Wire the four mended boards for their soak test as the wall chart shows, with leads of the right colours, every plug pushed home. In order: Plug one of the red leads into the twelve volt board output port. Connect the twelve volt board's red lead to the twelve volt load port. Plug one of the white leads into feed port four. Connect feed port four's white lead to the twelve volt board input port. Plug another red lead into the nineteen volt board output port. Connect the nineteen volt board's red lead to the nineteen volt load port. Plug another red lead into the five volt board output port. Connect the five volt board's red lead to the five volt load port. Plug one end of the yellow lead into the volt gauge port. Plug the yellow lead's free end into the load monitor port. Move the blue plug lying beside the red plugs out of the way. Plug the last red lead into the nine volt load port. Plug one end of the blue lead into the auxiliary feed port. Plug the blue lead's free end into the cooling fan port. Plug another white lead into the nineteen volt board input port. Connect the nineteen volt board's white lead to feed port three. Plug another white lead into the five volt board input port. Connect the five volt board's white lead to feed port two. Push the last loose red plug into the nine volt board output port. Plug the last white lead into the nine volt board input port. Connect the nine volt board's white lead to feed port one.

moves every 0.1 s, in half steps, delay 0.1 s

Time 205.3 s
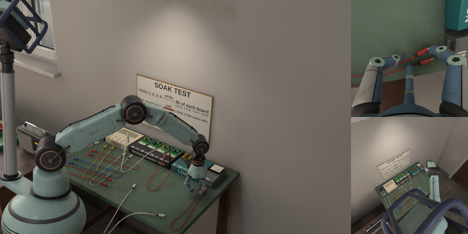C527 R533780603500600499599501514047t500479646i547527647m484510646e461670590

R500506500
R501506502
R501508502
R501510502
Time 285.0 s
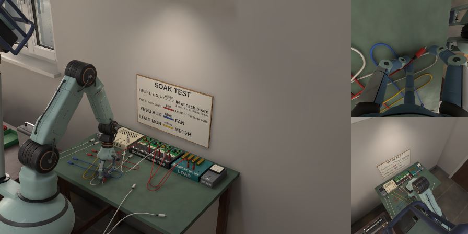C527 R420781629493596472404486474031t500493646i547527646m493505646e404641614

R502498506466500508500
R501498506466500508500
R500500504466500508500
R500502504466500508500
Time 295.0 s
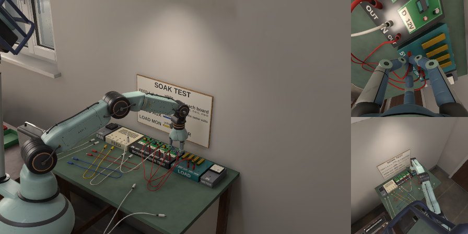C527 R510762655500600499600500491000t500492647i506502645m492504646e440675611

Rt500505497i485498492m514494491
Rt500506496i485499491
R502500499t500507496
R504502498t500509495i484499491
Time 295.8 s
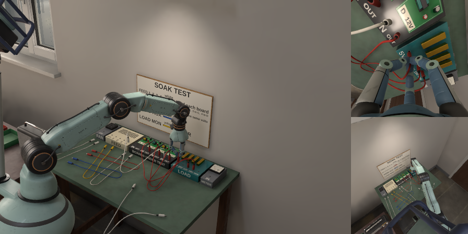C527 R511763655500600499600500491000t500494646i505504645m492506646e441675611

R500504500t500499500i501498501m505494498
Rt500500499i500497500m507492496
Ri498497500m509492495
R497504499t500504498i496498499m511493493
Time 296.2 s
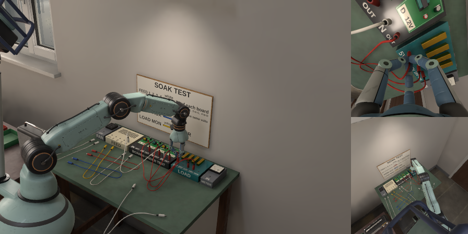C527 R511763655500600499600500491001t500491646i508502646m492503647e441676611

Rt500507497i494500498m513494492
R497504499
hold
R500504500
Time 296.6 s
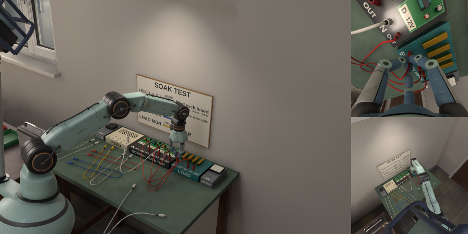C527 R510764655500600499600500491000t500491646i507502646m492503647e440675611

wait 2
R500506500
R500512500
R499514498
R500514500t500503499i497501499m503500498
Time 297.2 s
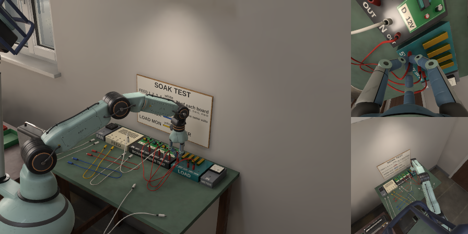C527 R510764655500600499600500491000t500492646i507502646m492503647e441675611

R500516500t500505499i496502498m505499497
R500516500t500506498i495502497m507498495
R500516500t500507497i493501496m510496494
R500516500i491499496m512493493
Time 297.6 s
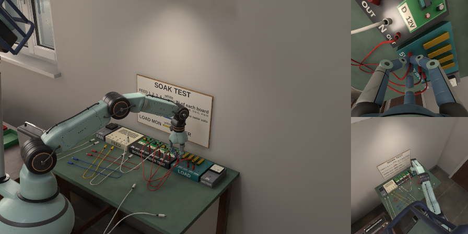C527 R510765654500600500600500491000t500494646i507505646m492506646e441675611

R500518500t500504498i490496496m511491494
hold
R498518501
R498516501
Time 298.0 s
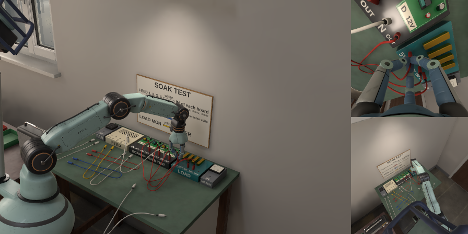C527 R510766654500600499600500491000t500494646i507505646m492506646e441676611

R500516500t500499500i497497499m505494498
R500518500i496495499m507492497
Rt500499500i494495498m508491496
Rt500501499i492495497m509491495
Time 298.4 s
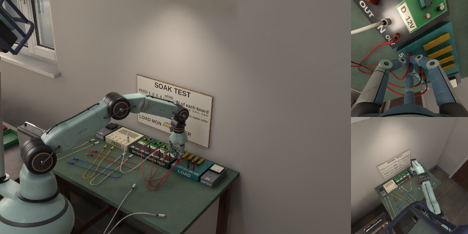C527 R510766655501600500600499491001t500492646i507503646m492504647e441676611

Rt500504499i490497496m511491494
Rt500507498i489498495m512492492
hold
R497512499
R499500498
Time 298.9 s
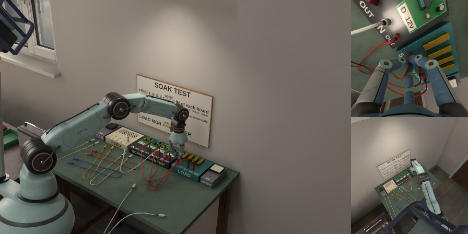C527 R510766655501600500600499491000t500492646i507503646m492504647e441676611

R499494498
Rt500502499i498500499m504498498
Ri497501498
R500498500i496501497m503498498
Ri495501496m503498498
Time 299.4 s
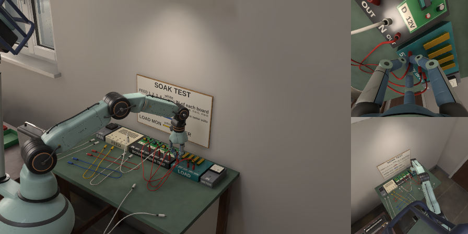C527 R510765654500600499600500491001t500493647i507503646m492505647e441675611

Rt500491500i506505500m493504500
Ri506504500
Rt500489500i508504500m493504499
Rt500493500i509505501m496502500
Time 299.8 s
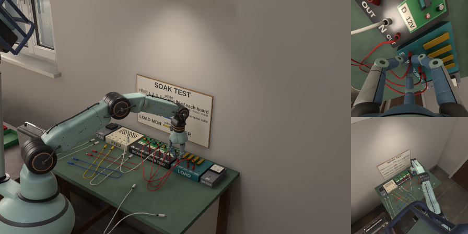C527 R510765654500600499600500491014t500485646i512507646m487508647e441675611

Ri510506502
Ri511506502
Ri511506501
Ri511506501
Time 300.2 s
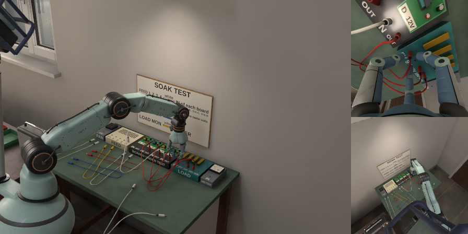C527 R510765654500600499600500491028t500479646i524514647m484509647e441675611

Ri511506500
Ri511506500
Ri511506499
Ri511507499
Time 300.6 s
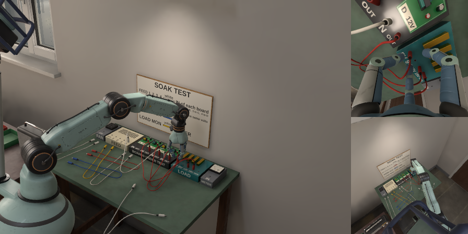C527 R510765654500600499600500491038t500479646i537521648m484509647e441675611

Ri509505499
R504488505
R511466515500498500500
R513444520i501501500
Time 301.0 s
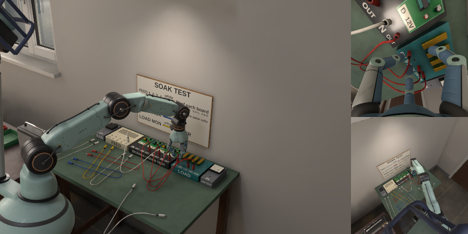C527 R511763655500600499600500491046t500479646i546526647m484509647e441676611

R512430519500498500500
R506424508
R495426493
R487436480502502499500
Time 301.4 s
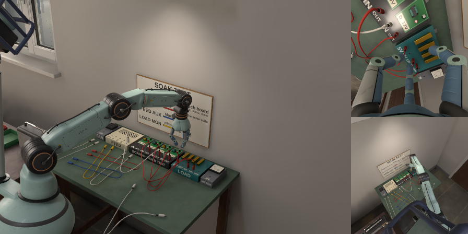C527 R513747658500600500600500492046t500479646i547527647m484509647e441677611

R481448471
R483466477501502502500
R493486490
hold
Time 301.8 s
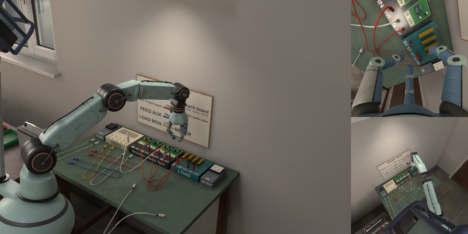C527 R509737653500600501600500491046t500479646i547527647m484509647e437664607

hold
hold
B500499500
B500495500
B500489500
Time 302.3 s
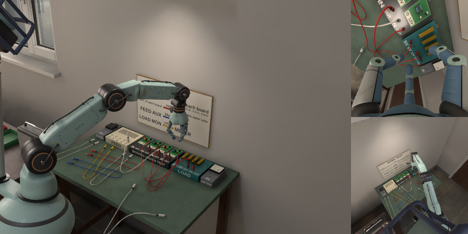C527 R510737653500600500600500491046t500479646i547527647m484509647e437664607

B500483500
B499479500
B499475500
B499471500
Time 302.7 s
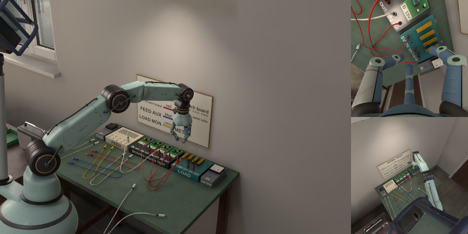C527 R515738649500600500600500491046t500479646i547527647m484509647e442665603

B500468499
B500466499
B499465500
B499464500
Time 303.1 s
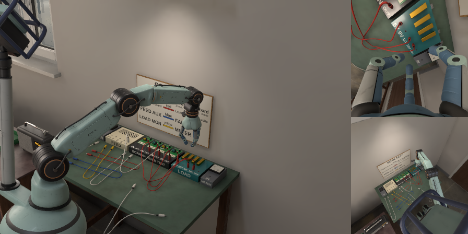C527 R527738641500600500600500491046t500479646i547527647m484509647e453665595

R499500498 B499465500
B499467500
B499468500
B500472499
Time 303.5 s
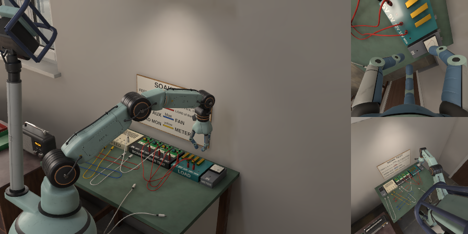C527 R539738632500600501600500491046t500479646i547527647m484509647e466664586

B500476499
B500480500
B500485500
B500491500
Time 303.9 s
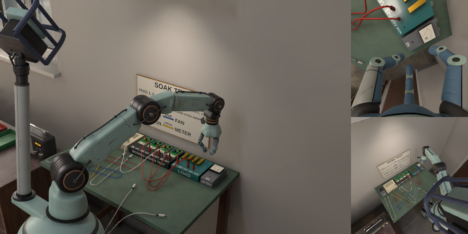C527 R548738625500600501600500491046t500479646i547527647m484509647e475664579

B500496500
hold
hold
hold
